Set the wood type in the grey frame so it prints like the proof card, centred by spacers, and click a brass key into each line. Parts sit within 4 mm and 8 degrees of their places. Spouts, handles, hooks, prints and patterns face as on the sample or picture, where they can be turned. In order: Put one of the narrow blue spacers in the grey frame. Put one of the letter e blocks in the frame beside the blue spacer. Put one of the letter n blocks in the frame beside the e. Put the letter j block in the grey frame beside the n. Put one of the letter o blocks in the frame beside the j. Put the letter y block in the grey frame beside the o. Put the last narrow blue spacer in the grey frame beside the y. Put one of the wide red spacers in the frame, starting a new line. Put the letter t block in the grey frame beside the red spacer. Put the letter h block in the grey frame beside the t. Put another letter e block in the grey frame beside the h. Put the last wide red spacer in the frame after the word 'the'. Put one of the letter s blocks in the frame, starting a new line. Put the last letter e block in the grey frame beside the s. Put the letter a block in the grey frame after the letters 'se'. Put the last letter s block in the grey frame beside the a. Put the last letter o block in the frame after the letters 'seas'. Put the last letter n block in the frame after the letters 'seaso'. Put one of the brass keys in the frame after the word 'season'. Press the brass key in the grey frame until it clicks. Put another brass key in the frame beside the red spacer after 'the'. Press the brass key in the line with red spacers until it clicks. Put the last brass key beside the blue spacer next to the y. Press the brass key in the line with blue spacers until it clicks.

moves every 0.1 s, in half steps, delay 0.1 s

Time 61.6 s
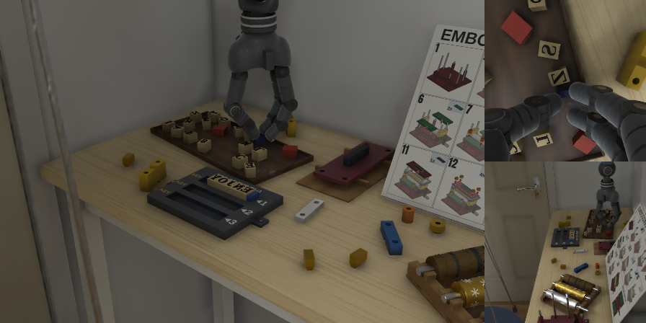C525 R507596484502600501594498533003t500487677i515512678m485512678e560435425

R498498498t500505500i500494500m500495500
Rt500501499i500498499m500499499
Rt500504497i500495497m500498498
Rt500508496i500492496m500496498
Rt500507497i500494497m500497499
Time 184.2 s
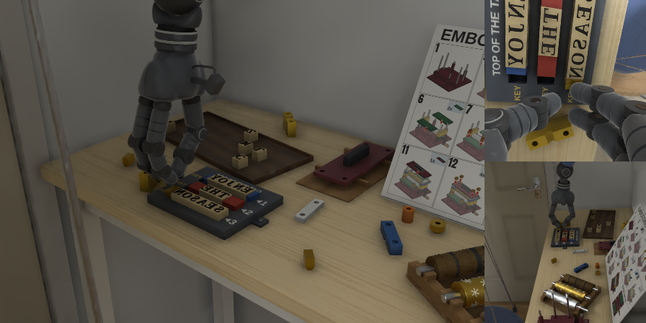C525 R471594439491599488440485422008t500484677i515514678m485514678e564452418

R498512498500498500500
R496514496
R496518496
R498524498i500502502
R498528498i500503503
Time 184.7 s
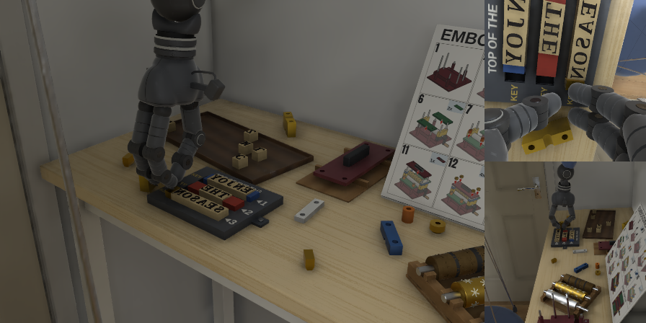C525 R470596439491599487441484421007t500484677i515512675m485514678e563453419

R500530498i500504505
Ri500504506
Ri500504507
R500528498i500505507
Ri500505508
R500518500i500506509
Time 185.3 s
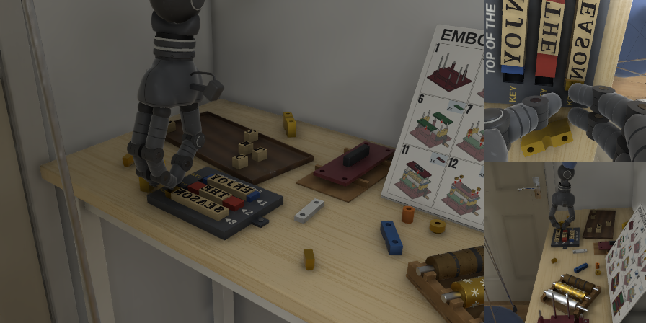C525 R470596439491599485441483421007t500484676i515513674m485514678e562453419

R502498500i500507509
R502484500t500499500i500509508m500502500
R500478496i500509505
R488474501504498500500t500499500i500506502m500501500
R471474511504496498500i500499497
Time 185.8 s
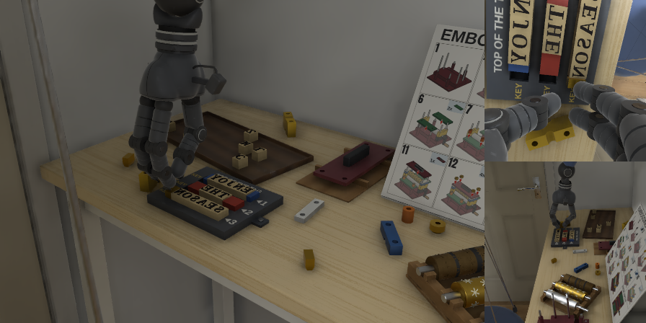C525 R471593439491599487441484421012t500483676i515520683m485516678e564451418

R445480526504494496500i500496496e452490537
R419490546507488495500i500495496e420494556
R411496567511484493500e403496562
R419498586513482493500e401494558
R438496590511484493500
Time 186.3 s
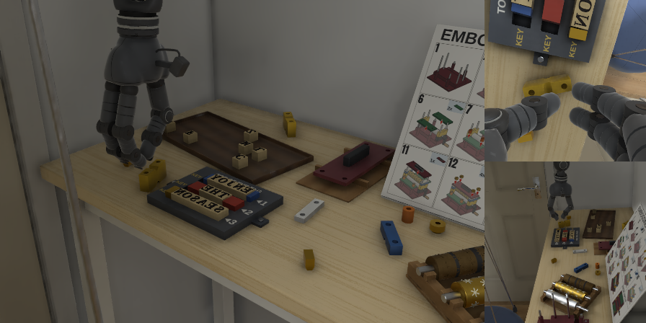C525 R454590452495600493449491415010t500483676i515516679m485516678e543449432

R459498580509488495500
R476500558506492497500
R488500535
R494500517502498498500
hold
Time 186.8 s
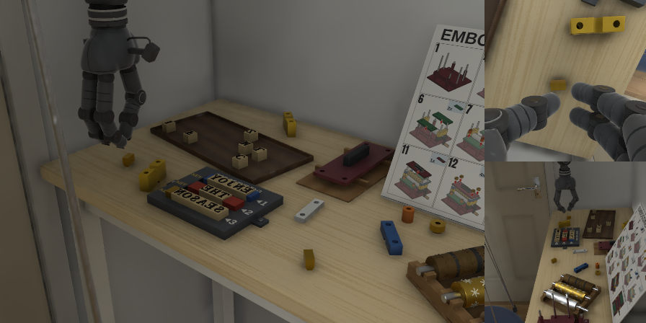C525 R446590468499600497456497410010t500483676i515516678m485516678e533448437

hold
R496498498
hold
R498502500500502500500
R502510500500504500500
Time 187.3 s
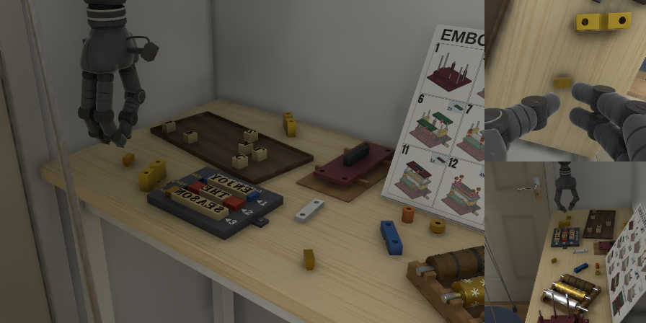C525 R446590469500600498456498410010t500483676i515516678m485516678e532448438

R504518500502506500500
R504518500502506500500
R502516500
R500514500
R498512498
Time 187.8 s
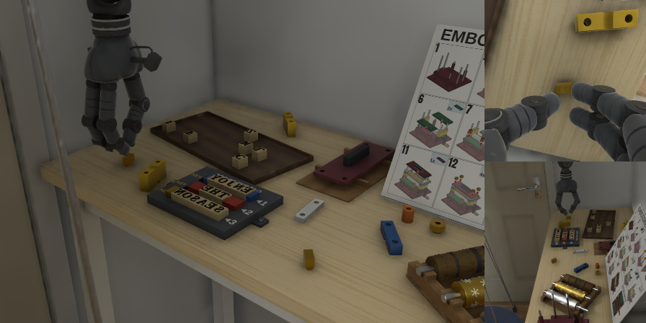C525 R447595469499600498452498412010t500483676i515516678m485516678e532452437

R496508498
R496504498
hold
R498498500t500504500i500495499m500496500
Rt500505500i500494499m500495500
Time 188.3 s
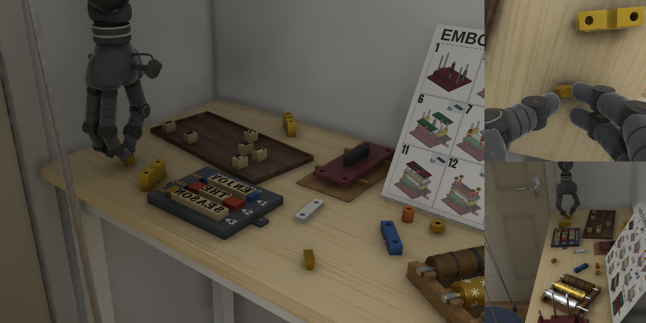C525 R447597469499600498452498412010t500483676i515516678m485516678e532453436

Ri500494500m500495500
Rt500505500i500496500m500495500
Rt500505500i500496500m500495500
Rt500502499i500498499m500498499
Rt500506497i500495497m500497498
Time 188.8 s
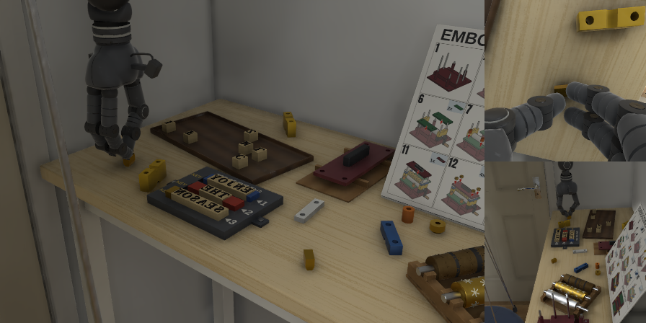C525 R447596469499600498452498412000t500489677i515510679m485508678e532452437

Rt500509495i500492496m500495497
hold
hold
R498496498
R498488498
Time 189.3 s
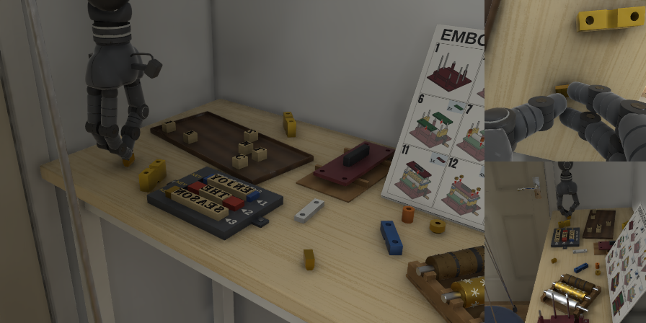C525 R447597469499600498452498412000t500490676i515512679m485505676e532452436

R498470500
R502454500500502500500e512470503
R526450503500506500500e533462495
R557456508500510500500
R591474512500518500500
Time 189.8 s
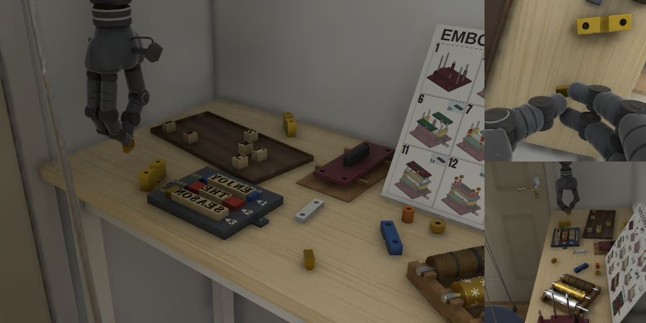C525 R451588470499600499450498413000t500490676i515512679m485505676e539445435

R612490506500526500500
R609498473500530498500e590498449
R587498437500532498500e588498445
R546496404500530498500e572508449
R511498391500526498500e551518459
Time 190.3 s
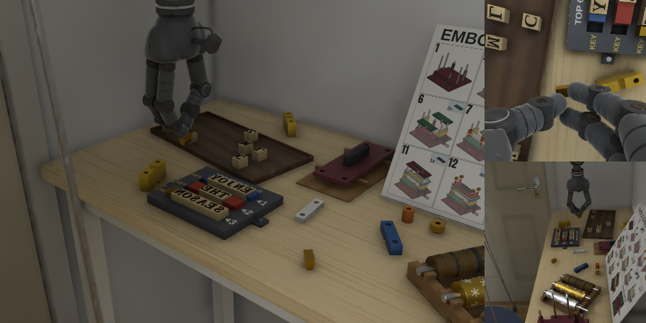C525 R475586465499600499432499426000t500490676i515512679m485505676e558443425

R490502400500520500500e529524471
R488508424498514500500e520520480
R493510453498508500500
R496510477
R497506492
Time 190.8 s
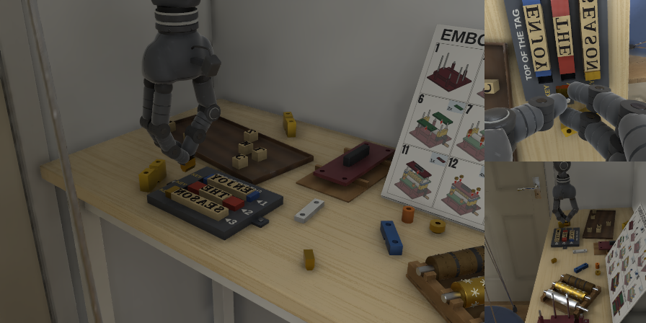C525 R476587442499600500421499439000t500490676i515512679m485505676e566449417

hold
hold
hold
R500506498496500500500
R502516498494498499500
R500518498
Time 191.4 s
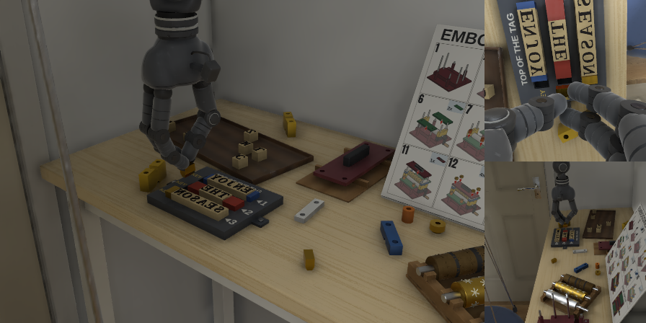C525 R476589442499600498421498439000t500490676i515512679m485505676e566450417

R498514498498498500500
R498510498
R498506498
R498502498
R496500496
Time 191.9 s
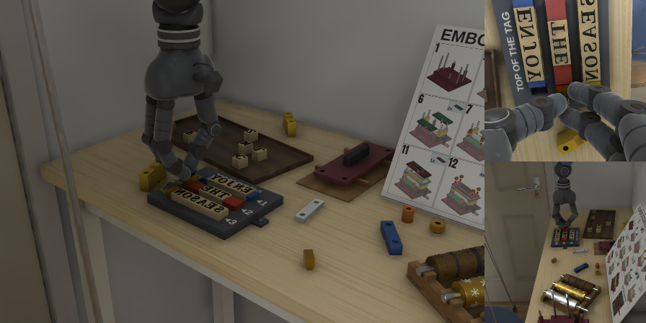C525 R476593441499600496422497438000t500490676i515512679m485505676e565452417

R496502498
R498502498
R500502500
R500502500
hold
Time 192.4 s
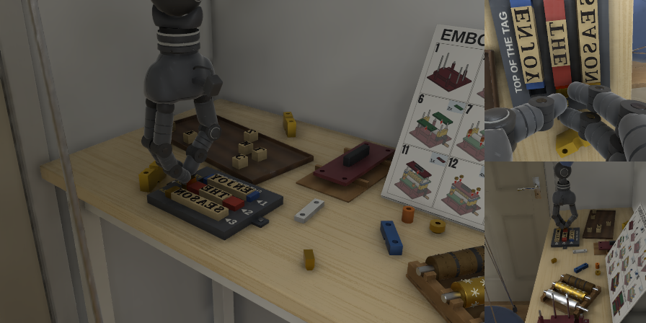C525 R476594441499600496422497438000t500490676i515512679m485505676e565453417

hold
hold
Rt500506497i500492496m500500499
Rt500501499i500496498m500504501
Rt500496500i500501499m500508502
Rt500494501i500503500m500509503
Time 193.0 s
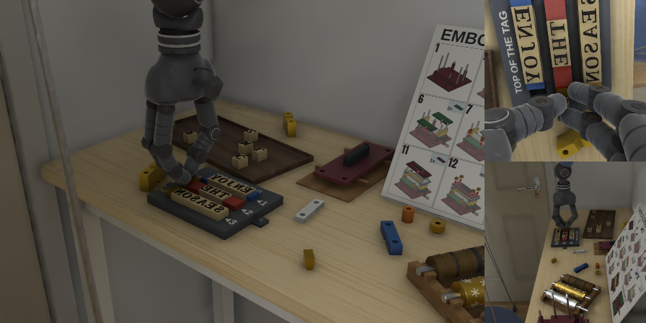C525 R476594441499600496422497438000t500489675i515512678m485508676e565453417

Rt500494501
Ri500502500
R498494500498494502500t500499500m500501500
R498488500495484508500
R499488508493474511500
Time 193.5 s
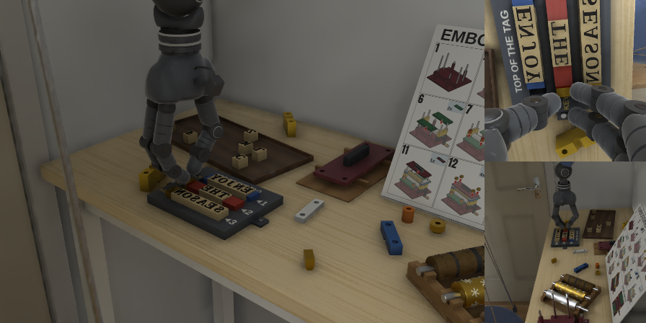C525 R476594441498600495424496435008t500484676i515514678m485514678e565453417

R499494524491468513500e504484502
R499502528493472511500e495488508
R498506516495482508500
R498510502498492504500
R498514496
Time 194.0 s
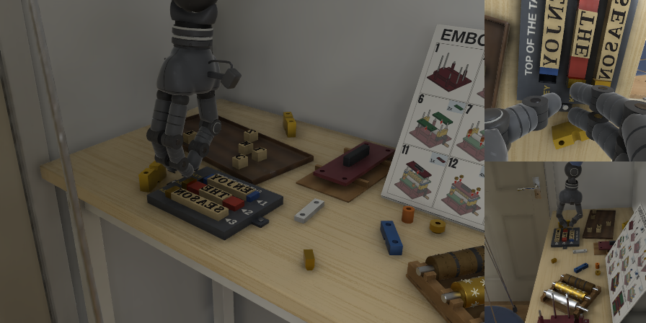C525 R476595446491599488441484421008t500484676i515514678m485514678e565450418

R496516496
R496518496
R498524498i500502502
R498528498i500503503
R500530500i500504505
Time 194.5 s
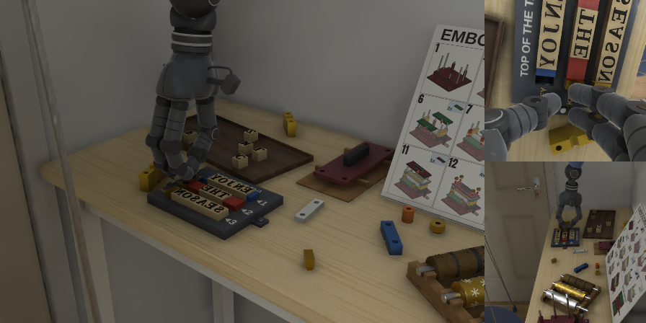C525 R476596445491599486441483421007t500484676i515512674m485514678e564452418

R500528500
Ri500504507
Ri500505508
hold
R500516500i500506509
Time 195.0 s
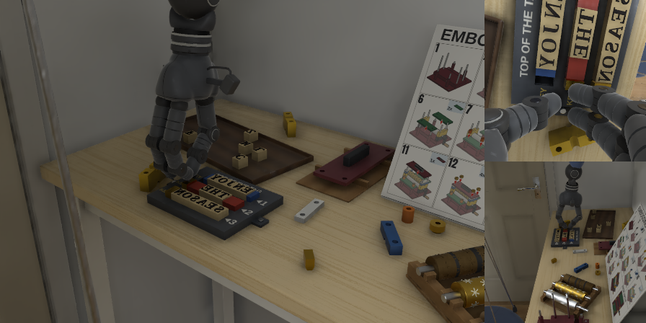C525 R476596445491599485441483421007t500484676i515512674m485514678e564452419

R502498500i500507509
R502484500t500499500i500509508m500502500
R500478498i500510505
R503472486504498500500i500507502
R513470471504494500500i500499497e526478485
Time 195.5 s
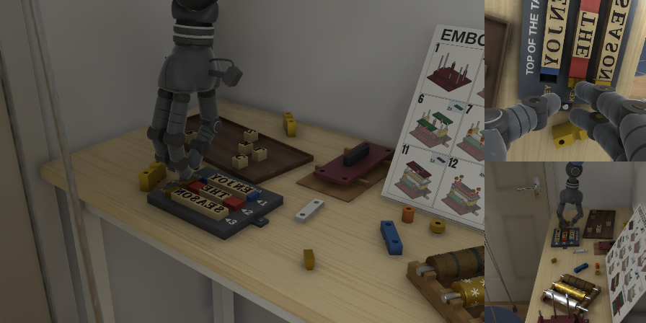C525 R477592445491599487441484421013t500483676i515522683m485516678e567449417

R531476451504488500500i500496496e539474474
R551480431506480499500i500495496
R565484412506472499500
R573486399506466497500
R573486395508462497500e570474431
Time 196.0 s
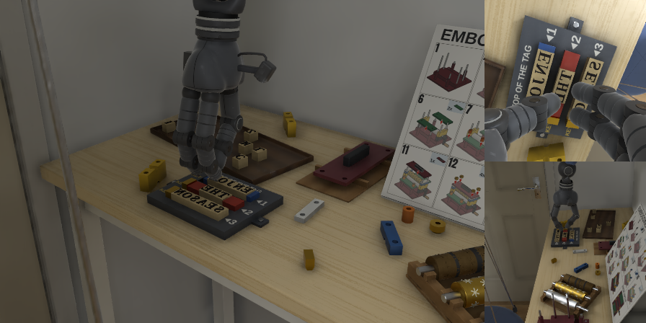C525 R491587426494599491459489410010t500483676i515516679m485516678e582442405

R574486393508458497500e568472427
R573486395506460497500e569476419
R571486399507464495500e565482414
R561486412504470496500e564492406
R550490429502478496500e559522394
